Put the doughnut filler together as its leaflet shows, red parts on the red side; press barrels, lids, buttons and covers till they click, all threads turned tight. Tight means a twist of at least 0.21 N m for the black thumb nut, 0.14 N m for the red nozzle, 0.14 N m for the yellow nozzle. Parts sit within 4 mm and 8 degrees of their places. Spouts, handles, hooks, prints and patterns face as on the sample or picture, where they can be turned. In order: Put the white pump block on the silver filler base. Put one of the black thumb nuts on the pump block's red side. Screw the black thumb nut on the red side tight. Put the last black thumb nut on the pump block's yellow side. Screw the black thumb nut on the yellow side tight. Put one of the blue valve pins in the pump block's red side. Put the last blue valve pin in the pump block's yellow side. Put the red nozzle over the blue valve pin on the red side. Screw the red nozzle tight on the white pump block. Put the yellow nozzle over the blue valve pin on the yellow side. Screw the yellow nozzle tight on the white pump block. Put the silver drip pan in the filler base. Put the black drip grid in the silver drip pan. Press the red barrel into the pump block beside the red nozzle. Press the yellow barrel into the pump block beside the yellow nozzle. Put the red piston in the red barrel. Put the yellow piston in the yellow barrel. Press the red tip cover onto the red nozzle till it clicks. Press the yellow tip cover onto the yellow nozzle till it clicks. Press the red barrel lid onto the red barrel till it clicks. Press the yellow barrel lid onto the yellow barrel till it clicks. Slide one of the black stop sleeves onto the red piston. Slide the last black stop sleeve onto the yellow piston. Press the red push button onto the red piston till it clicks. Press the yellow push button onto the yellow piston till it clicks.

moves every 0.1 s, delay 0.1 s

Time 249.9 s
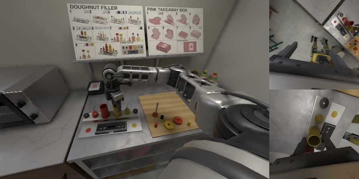C536 R474591339500600500561500421054e546544338 L416506256500600500580500561110e405476189 E462536

R509460501500496500500
R515462501500496500500
R523468502499495499500
R531477503499495499495e529487497
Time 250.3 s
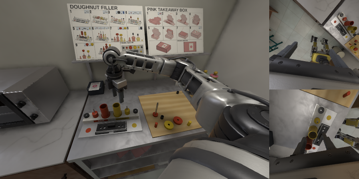C536 R481575339500600500566500425054e551537338 L416506256500600500580500561110e405476189 E462536

R539490503500496500500e539491493
R544500503500496500493e545497489
R547506504500496500500
R548508504500496500494
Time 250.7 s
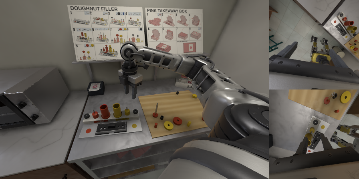C536 R500575341500600500571501430043e570536333 L416507256500600500580500561110e405477189 E462536

R549509504499495499500
R549510504499495499494
R549511504500496500500
R547513503500496500494
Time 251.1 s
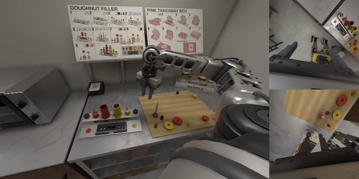C536 R521579342500600500576500435031e590534321 L416507256500600500580500561110e405477189 E462536

R537517503500497500500
R524519502500498500500e517500482
R512514501
R503507501
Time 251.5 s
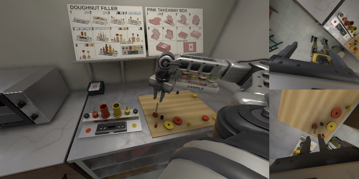C536 R533585343499600500578500438025e599532313 L416506256500600500580500561110e405476189 E462536

R500502500
R500501500
hold
hold
R499510500
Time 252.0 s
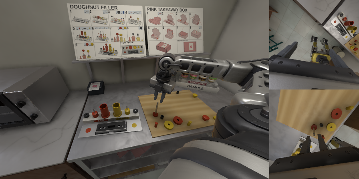C536 R533585343500600500578500438025e599532313 L416506256500600500580500561110e405476189 E462536

R499520500
R500525500
R500525500
R500517500
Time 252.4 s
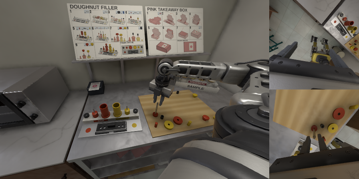C536 R533594343500600500578500437025e598533313 L416506256500600500580500561110e405476189 E462536

R500508500
hold
hold
R500500500500499500475
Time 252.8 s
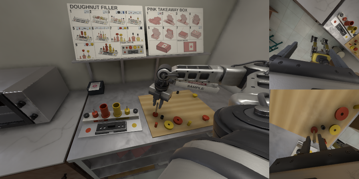C536 R533597343500600500578500437025e598533313 L416506256500600500580500561110e405476189 E462536

hold
hold
hold
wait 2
R499489500500499500500
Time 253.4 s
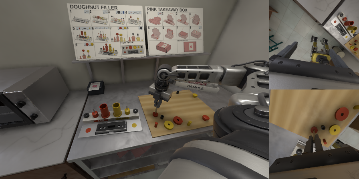C536 R533597343500600500579500438009e598533313 L416506256500600500580500561110e405476189 E462536

R497477500500497500500
R490468499500493500500
R480464498500490499500
R471465497500489499500
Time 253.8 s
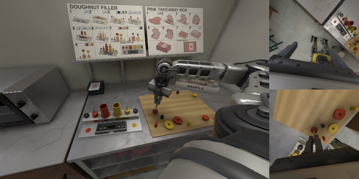C536 R530587343500600500583500444009e595534316 L416506256500600500580500561110e405476189 E462536

R465470497500488500500e472501526
R460476497500488501500e467498527
R458479497500488500500
R457482496500489500500
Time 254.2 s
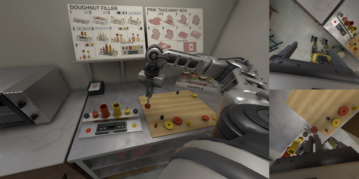C536 R514575342500600500592500460009e580534328 L416506256500600500579500561110e405476189 E462536

R455485496500489500500
R455487496500488500500
R455488496500488501500e456492515
R455489496500489501500e459484510 Le499499499
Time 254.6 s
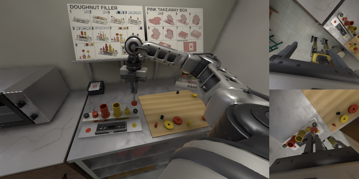C536 R494568340501600500597499477009e561533336 L416506256500600500580500561110e405476189 E462536

R455490496500489500500e458480507
R455491496500488500500e458484504
R455492496500488501500e457489501
R456495496500489501500
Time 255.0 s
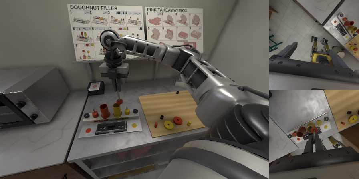C536 R474564338501600499600499494009e542526338 L416506256500600500580500561110e405477189 E462536

R458499496500489500500
R467505497500491500500
R478511498501493501500
R490512500
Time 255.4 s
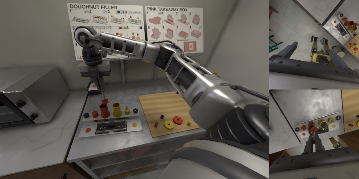C536 R458564337501600499600499509009e528525337 L416506256500600500580500561110e406476189 E462536

R498510500
R500507500
R500505500
hold
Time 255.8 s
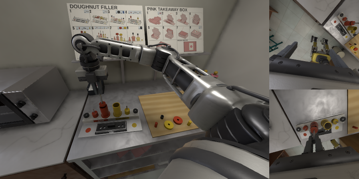C536 R456568337500600500599500511009e527527337 L416506256500600500580500561110e405476189 E462536

hold
hold
R501501500
R501502500
R501505500
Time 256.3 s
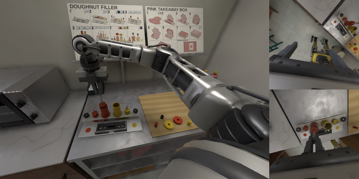C536 R457568337500600500599500511009e528527337 L416506256500600500580500561110e405476189 E462536

R500508500
R500514500
R500519500
R500525500
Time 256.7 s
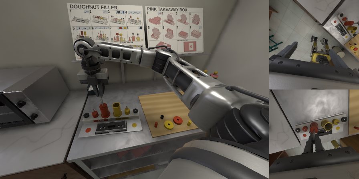C536 R457572337500600500599500511009e528529338 L416506256500600500580500561110e405476189 E462536

R500530500
R500531500
R500530500
R500525500
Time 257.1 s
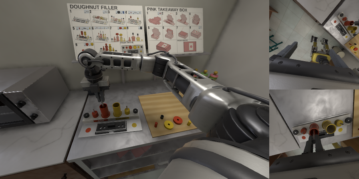C536 R457582337500600500599500511009e529534338 L416506256500600500580500561110e405476189 E462536

R500520500
R500516500
R500514500
R500510500
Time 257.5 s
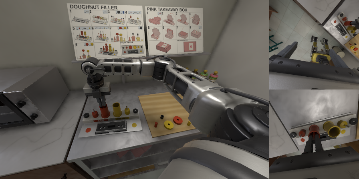C536 R457588337500600500599500511009e529537338 L416506256500600500580500561110e405476189 E462536

hold
R500511500
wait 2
R500505500
R500501500
R500500500
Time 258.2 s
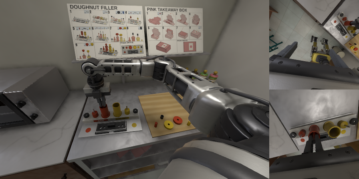C536 R457588337500600500599500511009e529536338 L416506256500600500580500561110e405476189 E462536

R500500500500500500517
hold
hold
hold
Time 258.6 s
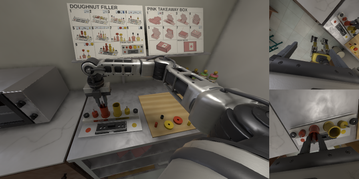C536 R457588337500600500599500511026e529536338 L416506256500600500580500561110e405476189 E462536

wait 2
R500487500
R502475500
R515472500500503500500
R529477500499506500500
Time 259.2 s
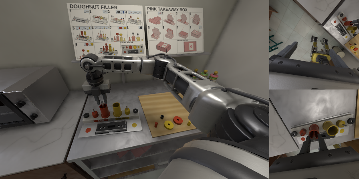C536 R458581336500600500599500511026e531533338 L416506256500600500580500561110e406476189 E462536

R540486500499508500500
R547495500500509500500
R552500499500510500500
R554502499500510499500
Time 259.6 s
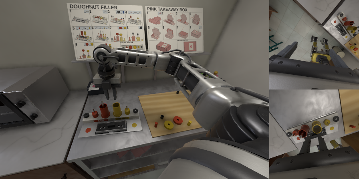C536 R476576336499600500600501498026e551532338 L416506256500600500580500561110e405476189 E462536

R555502500500510499500
R555501500500509500500
R555501500499509500500
R555502499499510499500
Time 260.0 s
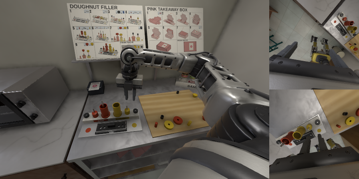C536 R500577336499600500599501483026e575533331 L416506256500600500580500561110e405476189 E462536

R555502499500510499500
R555502500500509499500
R556502500500509499500
R556502500500510500500
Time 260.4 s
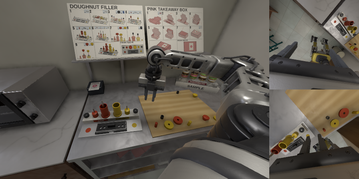C536 R525578336500600500595500469026e596532315 L416506256500600500580500561110e405476189 E462536

R555501500500510500500
R555501500499509499500e531498453
R556501500499509499500e525499453
R556502500500510500500e521502452
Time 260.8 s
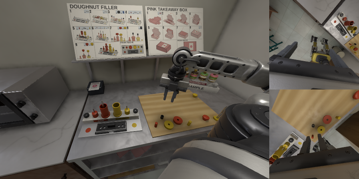C536 R549578336500600499590500456026e610531294 L416506256500600500580500561110e405476189 E462536

R555502499500510500500
R555502499500510499500
R555501500500509499500
R554501500500509499500
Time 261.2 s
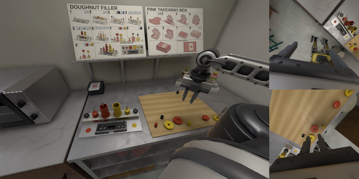C536 R574579335499600500582500443026e616531275 L416506256500600500580500561110e405476189 E462536

R554502500500510499500e503501474
R554502500500510499500e502504478
R553502500500509500500
R553502500500509500500
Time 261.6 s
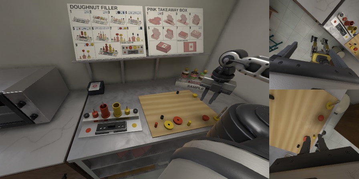C536 R597580335499600500573500431026e616532265 L416506256500600500580500561110e405476189 E462536

R553503500500510499500
R552505500500510499500e500501496
R542509500500507499500e500503498
R529512500500505499500e500503499
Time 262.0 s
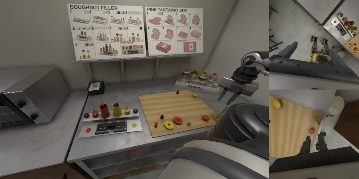C536 R620582335499600499562500422026e616531263 L416506256500600500580500561110e405476189 E462536

R515510500
R504506500
hold
R499501500
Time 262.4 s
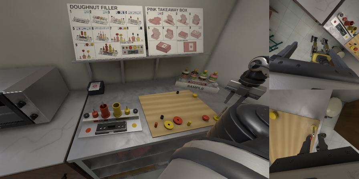C536 R626586335500600499560499420026e616532264 L416506256500600500580500561110e405476189 E462536

hold
hold
R499510501
R499520501
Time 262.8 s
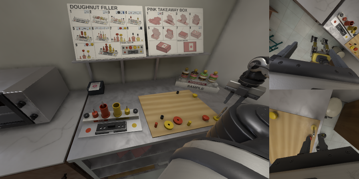C536 R626587335500600499560499420026e617532264 L416506256500600500580500561110e405476189 E462536

R500525501
R500524500e500508501
R500516500
R500508500501501500500
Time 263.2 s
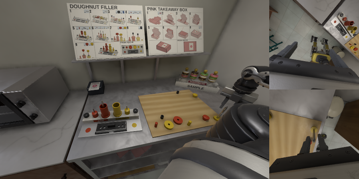C536 R625596335500600499560499420026e616534264 L416505256500600500580500561110e406476189 E462536

hold
R500500500500500500500
hold
R500500500500500500474
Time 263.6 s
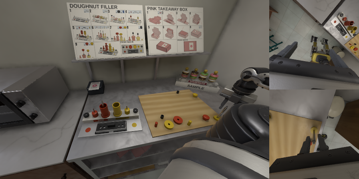C536 R626597335500600500559500420026e616534264 L416505256500600500580500561110e406476189 E462536

hold
hold
hold
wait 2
R498489500e500492500 Le498495499
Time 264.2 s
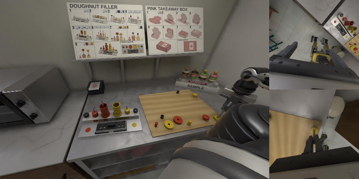C536 R626597335500600500559500420009e616534264 L416505256500600500580500561110e406476189 E462536

R494479500
R481476500
R468477501
R460481501
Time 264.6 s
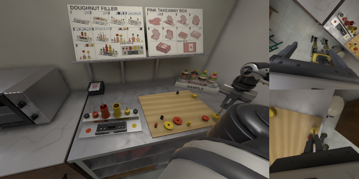C536 R618589335501600500559500420009e616531263 L416507256500600500579500561110e405477189 E462536

R455487501e500499505
R451490501e500502508
R449491501e500502512
R447492501
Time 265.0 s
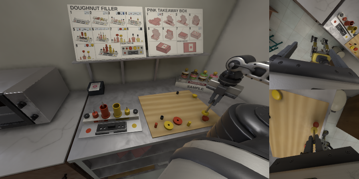C536 R597584336501600500559500420009e616532266 L416507256500600500580500561110e405477189 E462536

R447492501
R447492501
R447492501e496501530
R447492502e493503536
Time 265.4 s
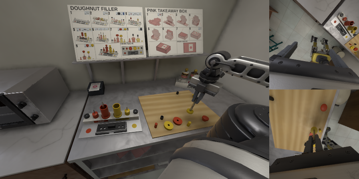C536 R573580336501600500559500420009e615531278 L416507256500600500579500561110e405477189 E462536

R447491502e490503540
R447491501
R447492501
R447492501
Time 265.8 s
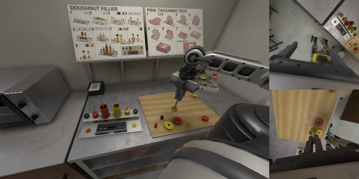C536 R550577337501600500559500420009e609531297 L416507256500600500580500561110e405477189 E462536

R447492501
R448492501
R448491502
R448491501
